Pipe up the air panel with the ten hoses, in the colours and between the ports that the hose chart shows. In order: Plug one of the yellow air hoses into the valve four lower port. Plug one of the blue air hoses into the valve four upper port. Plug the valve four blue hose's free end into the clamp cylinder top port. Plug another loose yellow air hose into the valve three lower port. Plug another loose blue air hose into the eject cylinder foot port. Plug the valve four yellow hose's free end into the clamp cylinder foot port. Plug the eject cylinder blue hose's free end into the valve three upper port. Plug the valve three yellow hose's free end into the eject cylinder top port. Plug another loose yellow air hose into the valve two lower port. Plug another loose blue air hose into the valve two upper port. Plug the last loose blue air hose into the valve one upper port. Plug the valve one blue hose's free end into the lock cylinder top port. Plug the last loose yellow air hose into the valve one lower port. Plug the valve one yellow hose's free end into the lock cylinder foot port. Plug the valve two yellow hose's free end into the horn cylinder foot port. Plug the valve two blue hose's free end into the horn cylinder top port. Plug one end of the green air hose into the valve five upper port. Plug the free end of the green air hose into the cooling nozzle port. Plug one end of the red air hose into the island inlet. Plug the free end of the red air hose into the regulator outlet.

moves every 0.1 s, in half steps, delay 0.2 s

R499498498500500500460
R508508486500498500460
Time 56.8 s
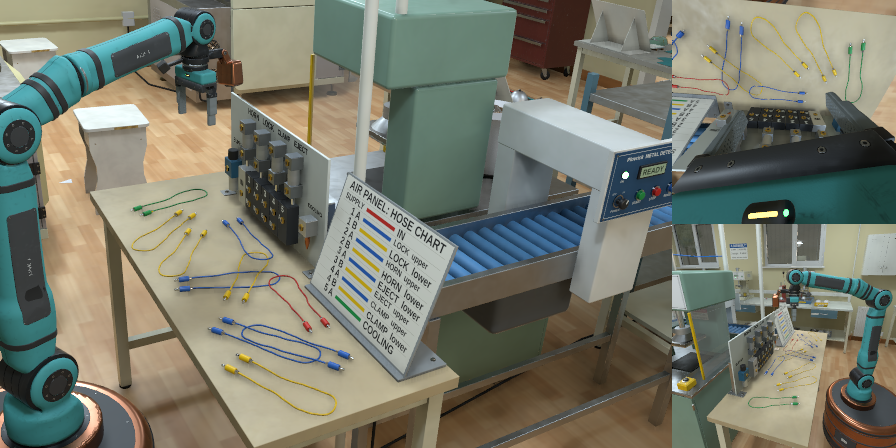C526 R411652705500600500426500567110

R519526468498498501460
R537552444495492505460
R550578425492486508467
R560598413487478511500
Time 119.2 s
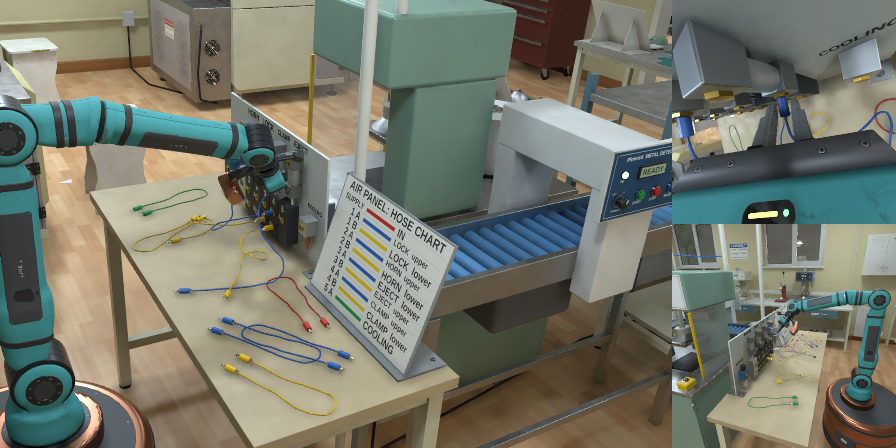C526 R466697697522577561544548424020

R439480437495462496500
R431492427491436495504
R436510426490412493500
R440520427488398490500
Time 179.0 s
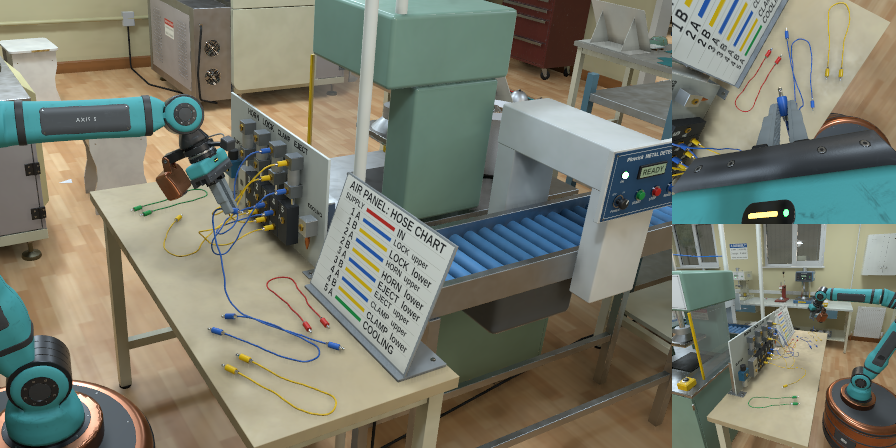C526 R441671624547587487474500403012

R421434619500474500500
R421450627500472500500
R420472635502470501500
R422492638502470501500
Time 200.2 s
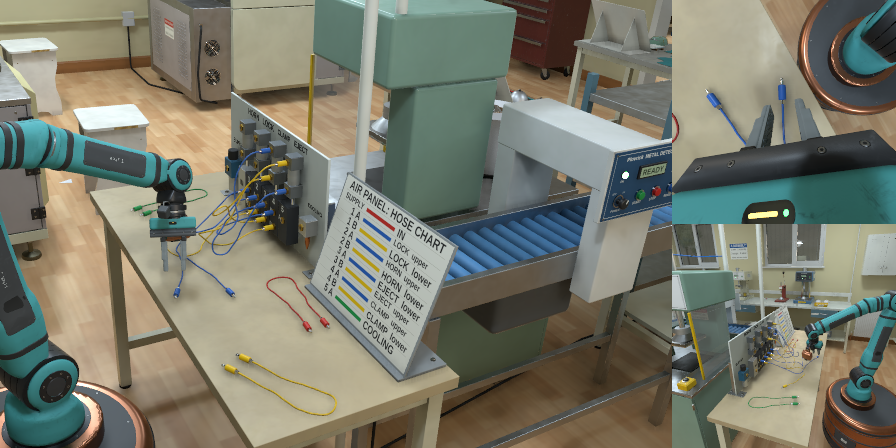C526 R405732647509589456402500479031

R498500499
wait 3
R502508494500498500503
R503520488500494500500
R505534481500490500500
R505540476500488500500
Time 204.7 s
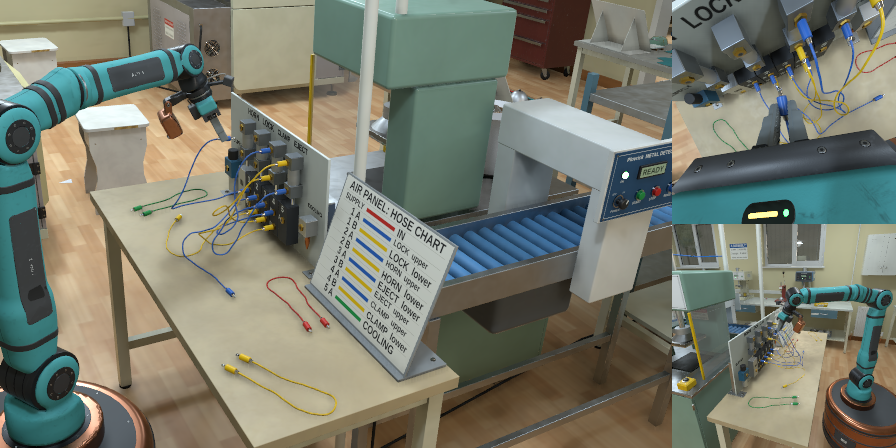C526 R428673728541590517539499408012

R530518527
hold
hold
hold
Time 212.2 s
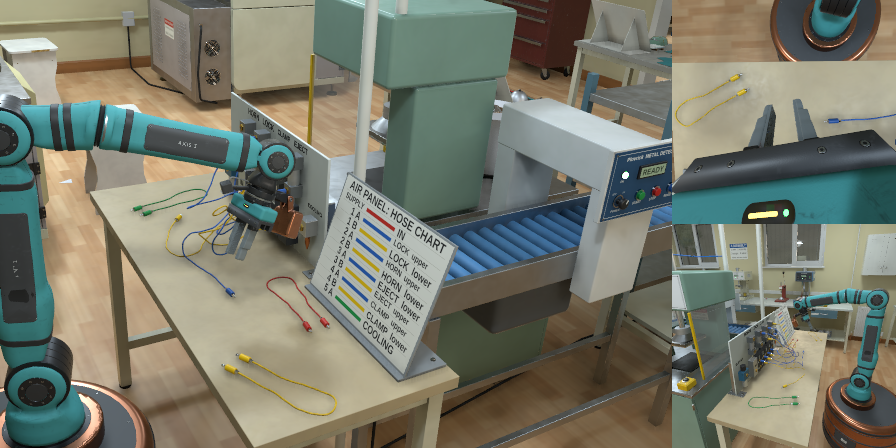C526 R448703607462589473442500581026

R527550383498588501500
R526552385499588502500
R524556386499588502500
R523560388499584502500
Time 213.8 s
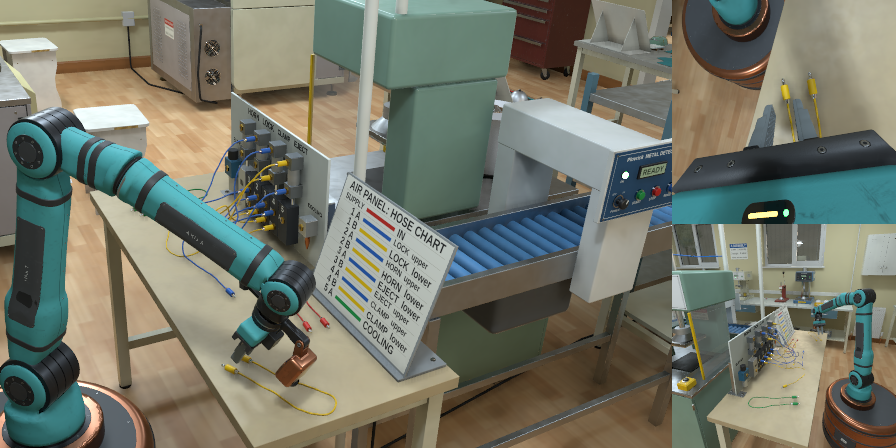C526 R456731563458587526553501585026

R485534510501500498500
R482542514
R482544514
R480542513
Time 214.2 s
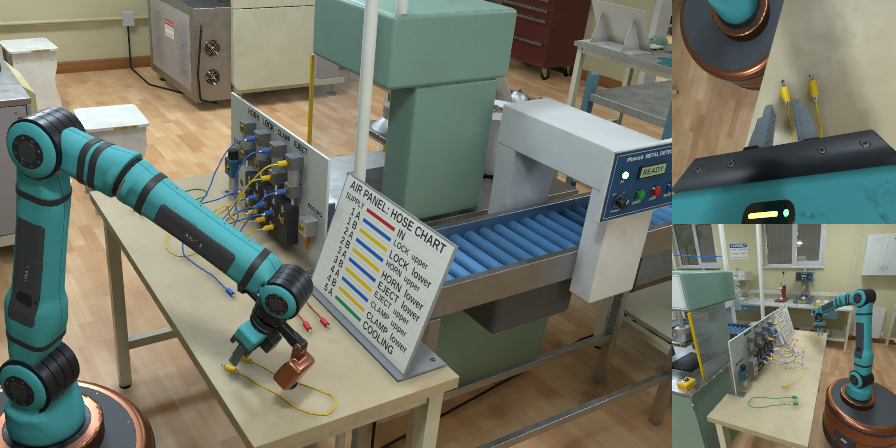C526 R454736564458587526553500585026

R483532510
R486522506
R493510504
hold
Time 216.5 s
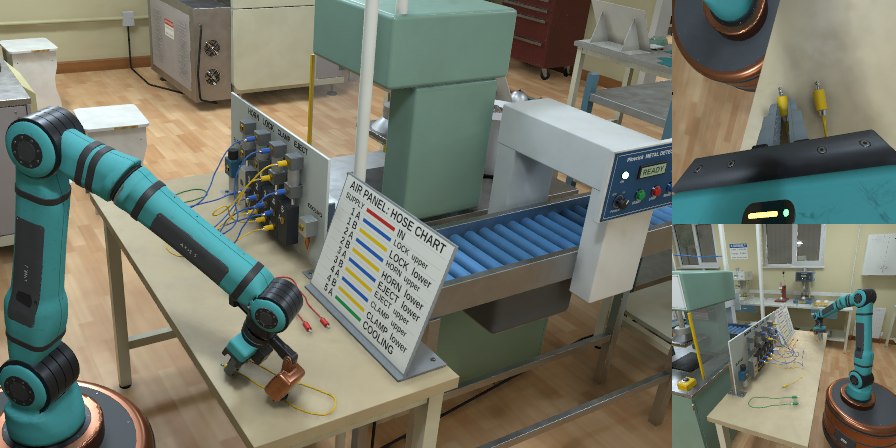C526 R451744566459587526553500585012

R512398508501490498500
R518370511501482498500
R524354519500474500500
R524348525498466499500
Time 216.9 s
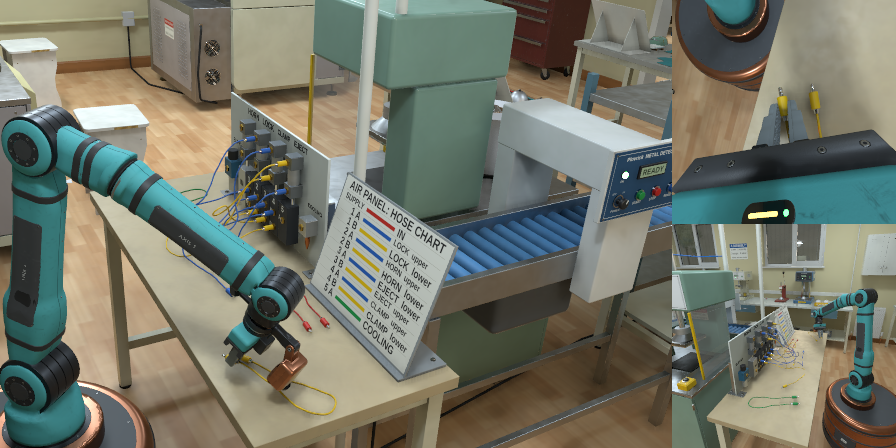C526 R452732567459588524550500587012

R528350535499458498500
R525352542497450495500
R523358552496442491500
R519362559495436488500
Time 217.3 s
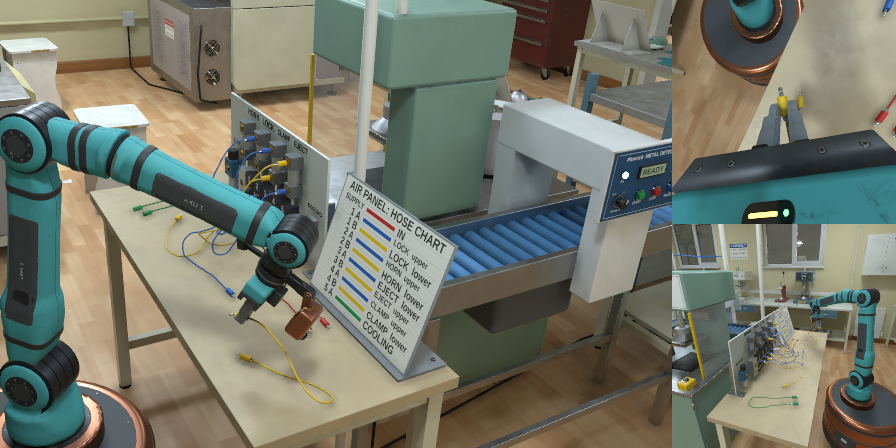C526 R457707572456589514531500595012

R512370570496428484500
R505380578498424485500
R492394589500418485500
R481404596499414487500
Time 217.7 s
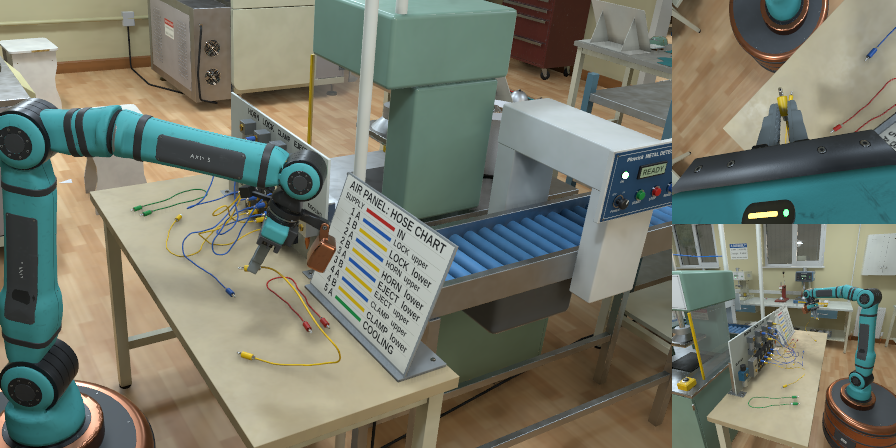C526 R461684582461592495492502600012

R471418602500410492500
R464428606499410496500
R457444608498408501500
R451454609496408505500
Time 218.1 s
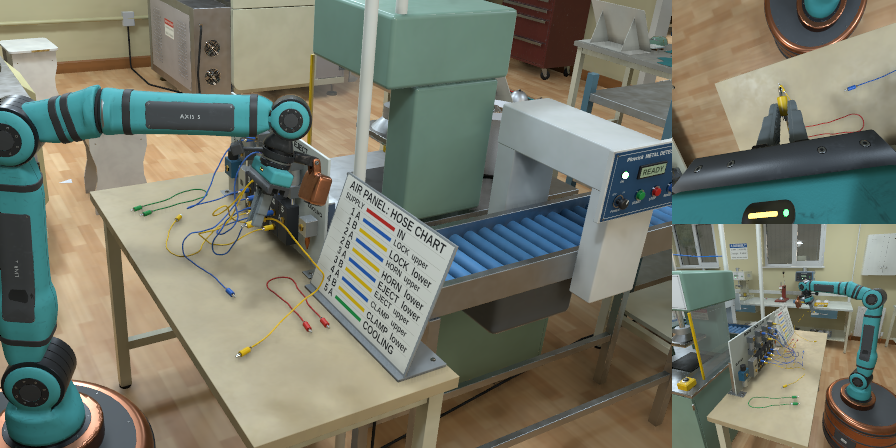C526 R458667599475594477443505582012

R442466608493406509500
R436474609491408510500
R432482608489408509500
R428488607488408507500
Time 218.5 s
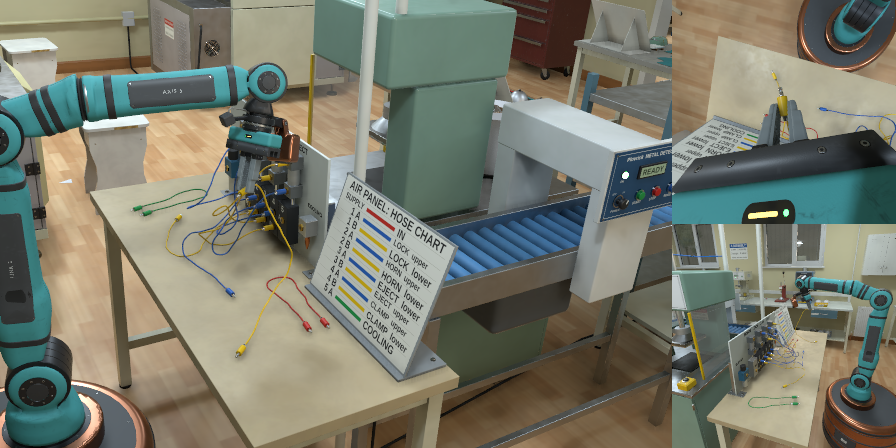C526 R450660618489592463408505538012

R426492606490406506500
R422494607491406502500
R422496607494406500500
R422500609496406499500
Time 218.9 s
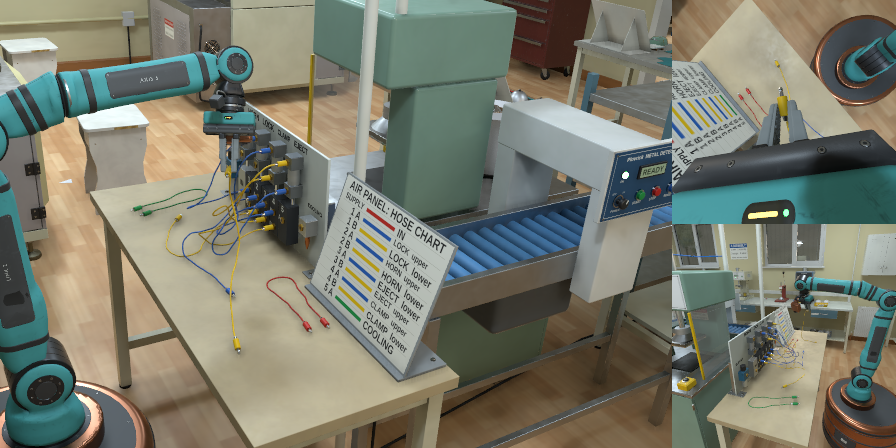C526 R438658637509589455401501483012

R422504609496408499500
R421510611498408499500
R419516612496408501500
R417524616496408501500
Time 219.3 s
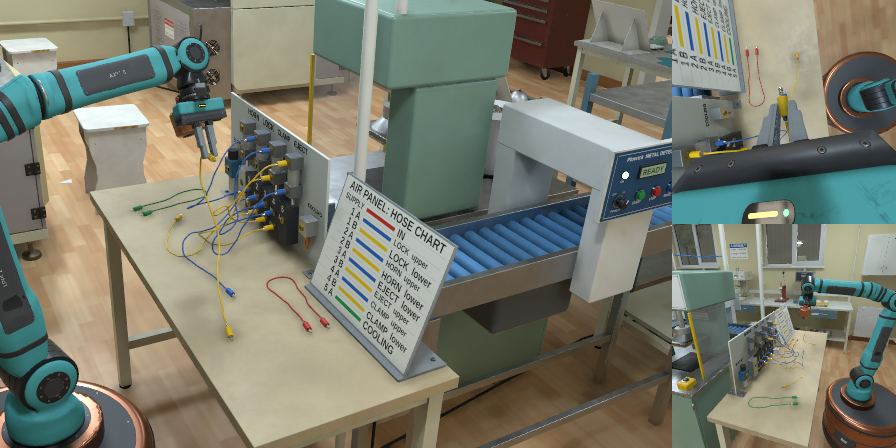C526 R425658656533587464426500433012

R417532618495412503500
R417542618493416502500
R415554617489424503500
R416564614485430502500
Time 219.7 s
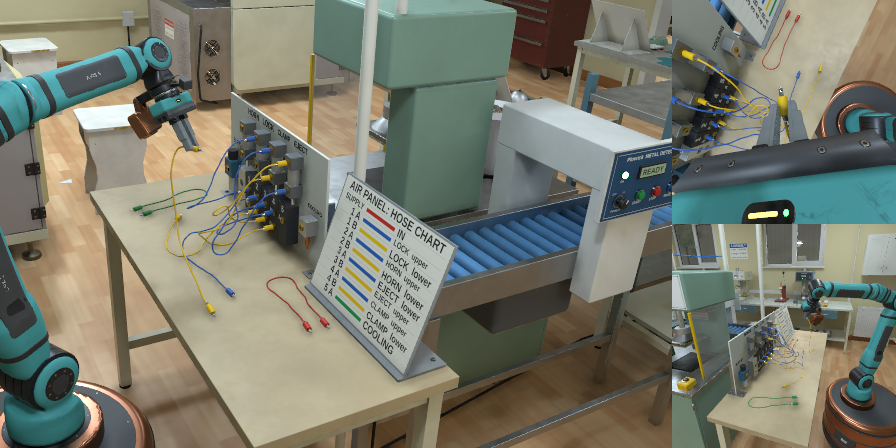C526 R411662676548586483471497404012

R419574612479438500500
R423582609475446499500
R431592605468454495500
R438600601465460492500
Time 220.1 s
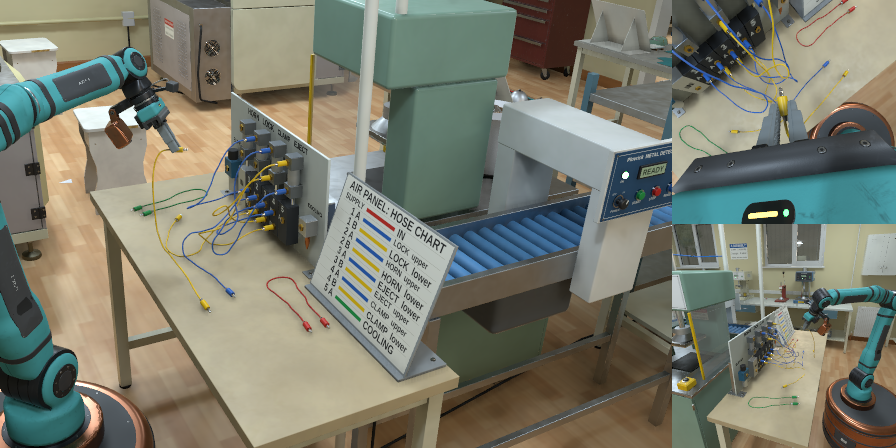C526 R397672696552585495512486402012

R450608596460466489500
R463610594456470486500
R481614588453476481500
R498616587452480478500
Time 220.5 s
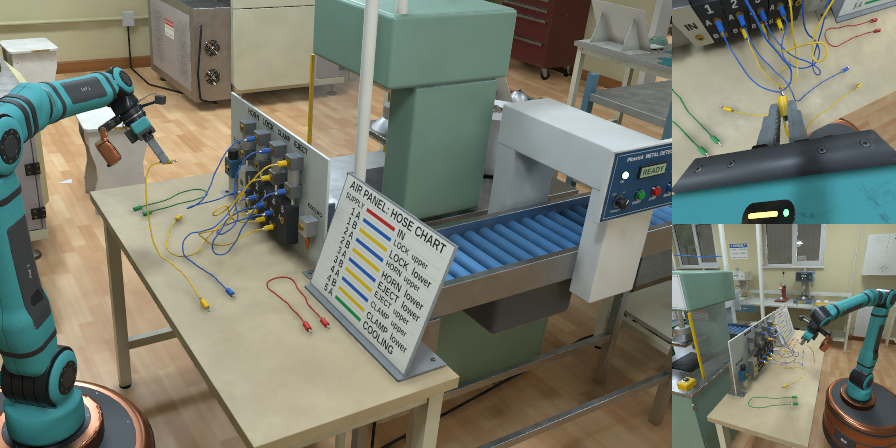C526 R387690714559580489534464413012

R520616583455486477500
R544612579457490477500
R570604570460494478500
R593596561466496480500
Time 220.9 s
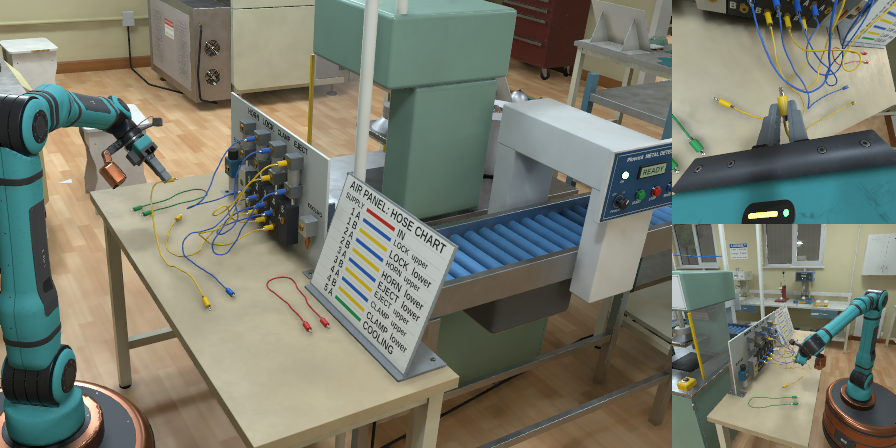C526 R387710729570567475536437431012

R616578547473496484500
R631562537480498488500
R634540527488498492500
R625524521
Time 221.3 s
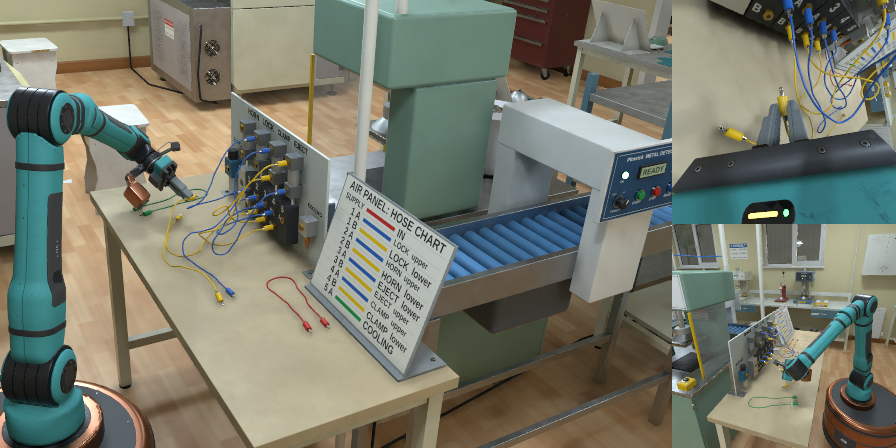C526 R404727740577553465530421447012

R604510515
R578502510
R546496505
hold
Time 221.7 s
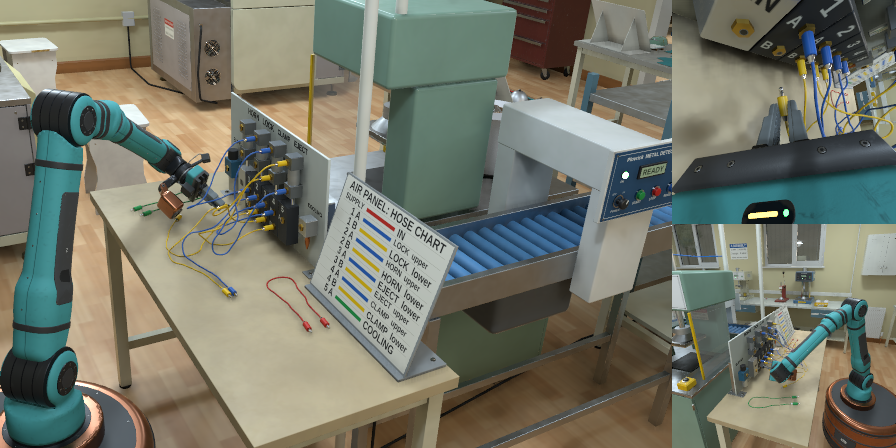C526 R424732744579549463529418451012

hold
hold
hold
hold
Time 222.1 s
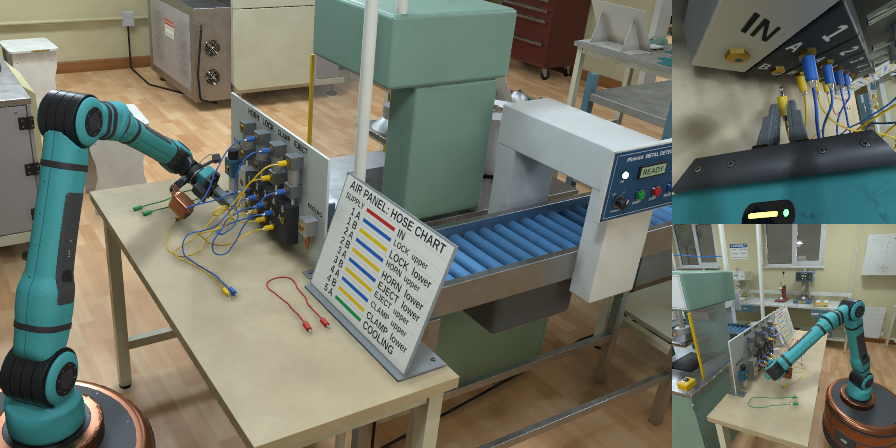C526 R428732745579549464529418450012

hold
R501496496
R503496497
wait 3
R506496500
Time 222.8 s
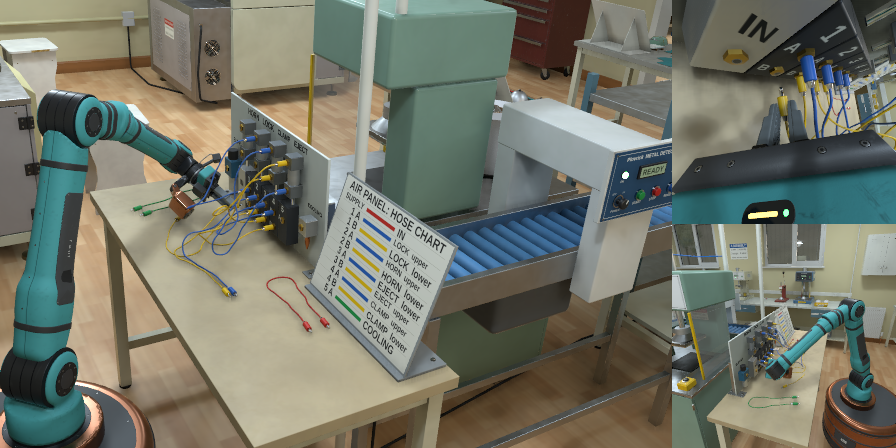C526 R429732745579550464529418450012

R513496504
R519496507
R520496510
R519496507
R517496507
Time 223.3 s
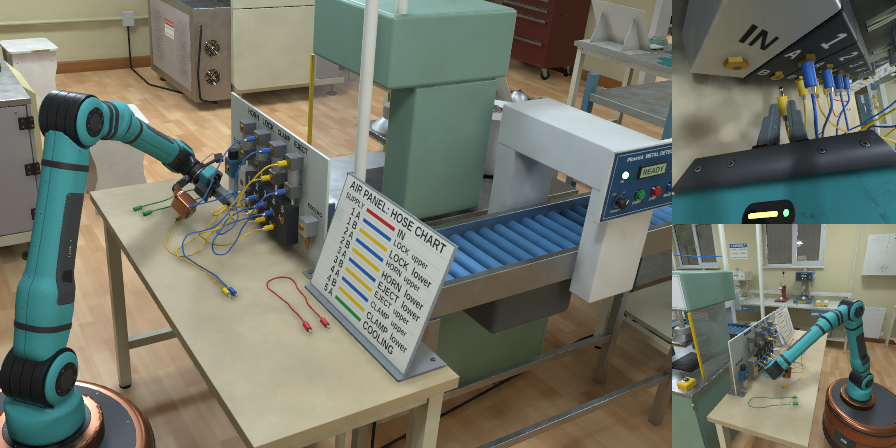C526 R431732746579550463529418450012

R517498505
R519498507501498498500
R523498507501496496500
R529498508501494496500
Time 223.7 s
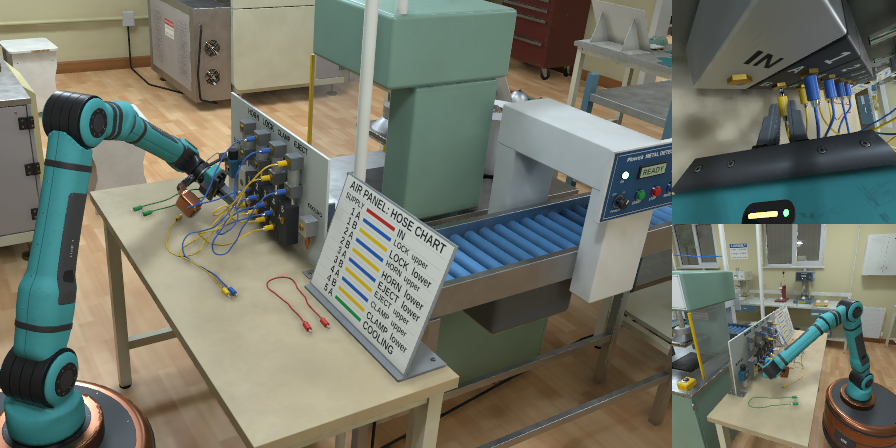C526 R434732747579550463529418450012

R531498509504494495500
R534500512504492495500
R532500511
R523500507
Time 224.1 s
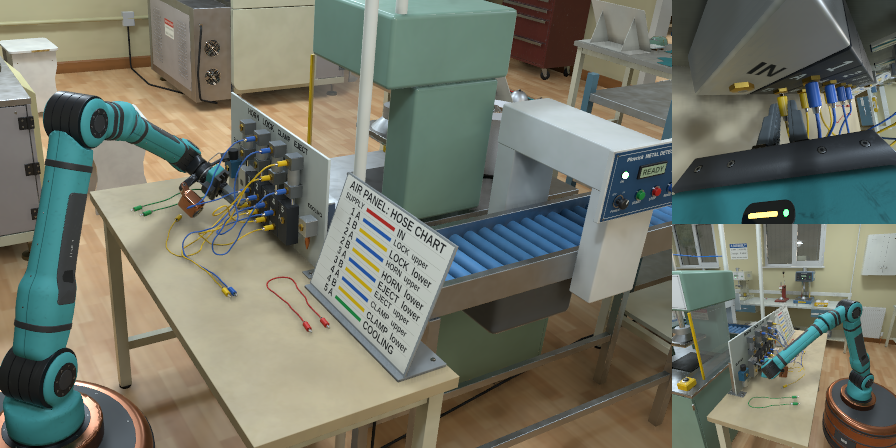C526 R435732748579549464529418451012

R512498503501498498500
R500496500500502500500
R497496497500504500500
R497496495500502500500
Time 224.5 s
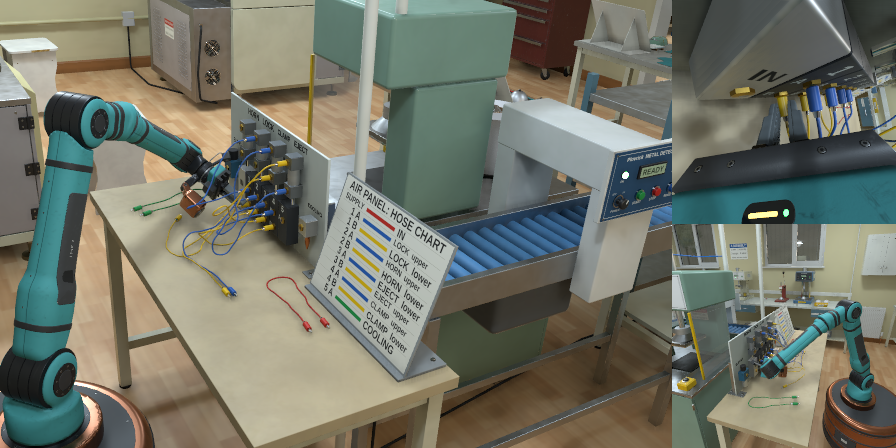C526 R436732748579549464529418451012

hold
hold
R499496498 B500500500
hold
hold
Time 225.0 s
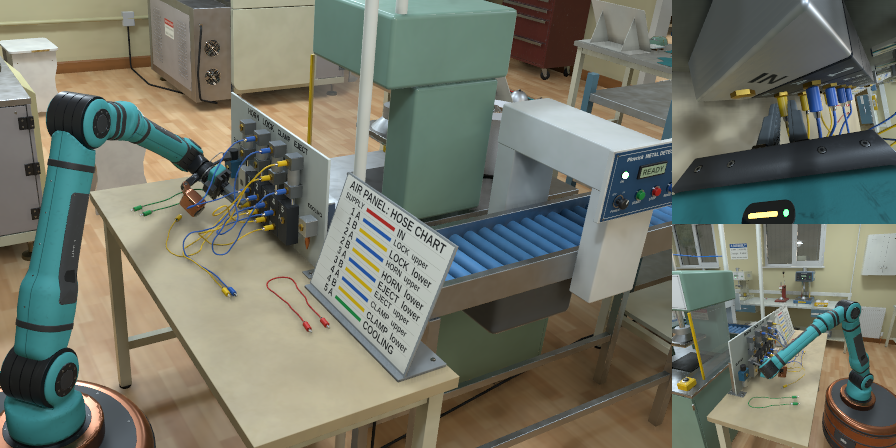C526 R436732749578550463529418451012

hold
hold
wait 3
R499496498500500500510
R499496498500500500508
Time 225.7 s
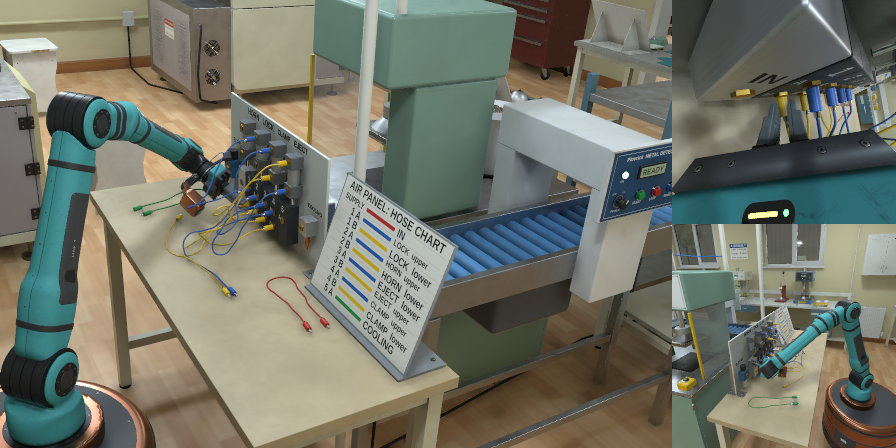C526 R436732749578550463529418451012

hold
R483494493
R456488486
R421478480502500501500
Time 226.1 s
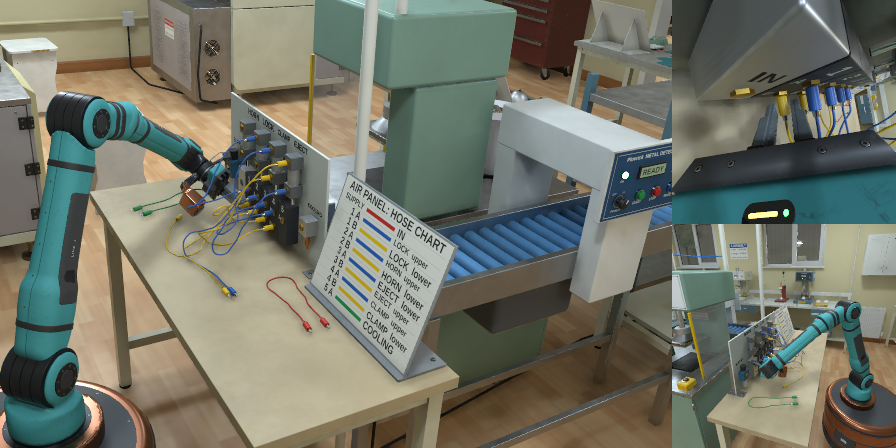C526 R435732748578550463529418451020

R391468475505500504510
R373460471512504508500
R365454464521508514500
R368452452534514520500
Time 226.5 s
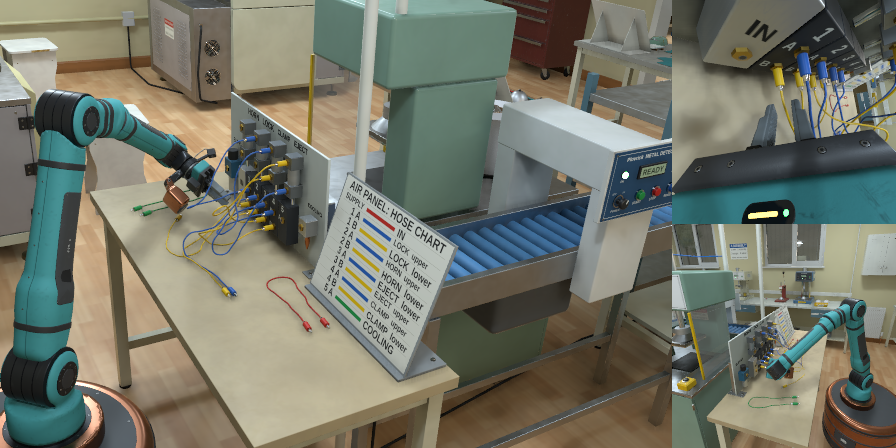C526 R418727745578552464530419449030

R372454437543524523500
R387460414550534522500
R404468398554546521500
R429476382555554518500
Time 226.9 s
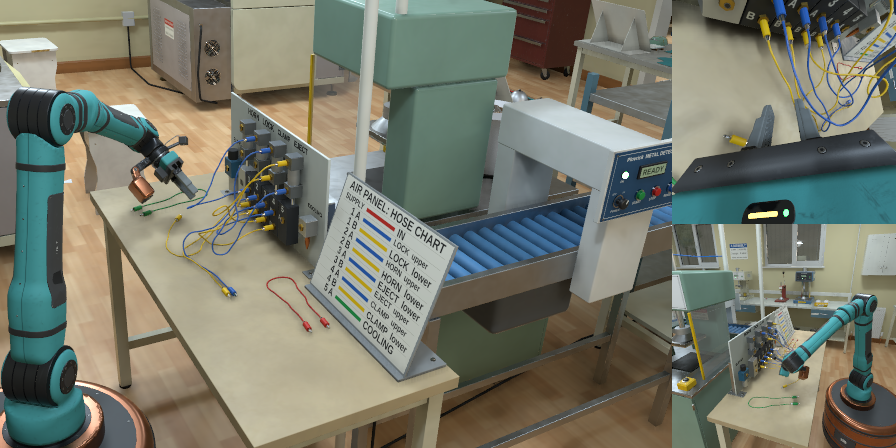C526 R396720735567567469530437428030

R453482371554562513500
R480488365550568508500
R500492361545570504500
R518496362540570499500
